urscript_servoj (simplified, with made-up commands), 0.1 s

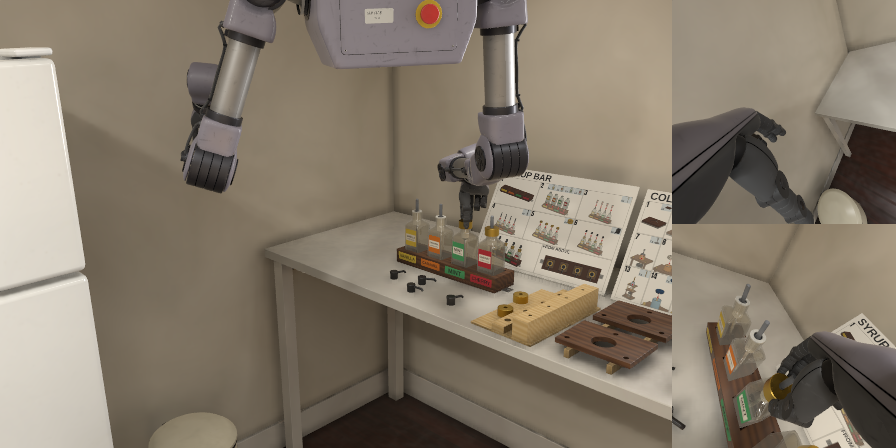R joints -6 4 86 -11 -46 28, 436 -331 165, 0 2 -100, 94 -35 -1, 30, tips 15 24 124, 23 70 125, 5 68 125, -12 42 56, -28 39 52. L joints -5 20 128 15 -84 13, 430 331 396, 0 0 -100, -100 0 0, 96, tips 15 12 123, 26 -105 124, 5 -106 125, -16 -106 122, -40 -102 103. Torso joints 732. Base. Camera -1242 318 703, 94 -16 -29, -18 -98 -4
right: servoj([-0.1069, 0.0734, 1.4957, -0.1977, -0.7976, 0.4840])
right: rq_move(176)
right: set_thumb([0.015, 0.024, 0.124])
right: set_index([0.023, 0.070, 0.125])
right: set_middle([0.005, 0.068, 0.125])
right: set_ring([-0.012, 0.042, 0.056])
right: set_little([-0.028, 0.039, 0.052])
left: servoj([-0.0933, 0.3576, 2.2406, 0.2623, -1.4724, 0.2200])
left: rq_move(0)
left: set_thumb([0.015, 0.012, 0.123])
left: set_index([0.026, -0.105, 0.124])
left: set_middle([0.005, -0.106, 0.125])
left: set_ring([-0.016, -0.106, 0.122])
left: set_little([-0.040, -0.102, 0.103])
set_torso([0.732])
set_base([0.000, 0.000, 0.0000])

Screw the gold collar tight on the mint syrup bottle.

right: servoj([-0.0384, -0.0286, 1.3681, -0.6126, -0.9589, 1.1079])
right: rq_move(215)
right: set_thumb([0.018, 0.049, 0.117])
right: set_index([0.022, 0.057, 0.122])
right: set_middle([0.005, 0.057, 0.121])
right: set_ring([-0.012, 0.043, 0.056])
right: set_little([-0.027, 0.039, 0.051])
left: servoj([-0.0924, 0.3571, 2.2402, 0.2628, -1.4727, 0.2198])
set_base([0.000, 0.000, 0.0001])
